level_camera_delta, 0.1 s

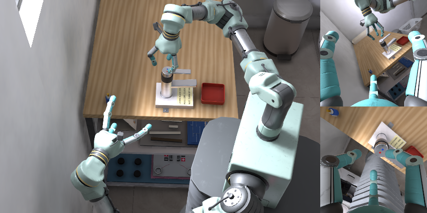R 37 1301 1112, -11 99 -2, 99 11 5, 57, tips 0 -37 146, 31 18 147, -31 18 147. L -95 1200 793, 41 7 91, 91 2 -42, 142, tips 0 82 147, 71 -41 147, -71 -41 147. Base. Camera 1535, 1 82 57, 100 -1 0

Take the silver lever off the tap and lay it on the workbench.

R509515509502508490501t500500499i500500500m500500500 L500500500 B500500500
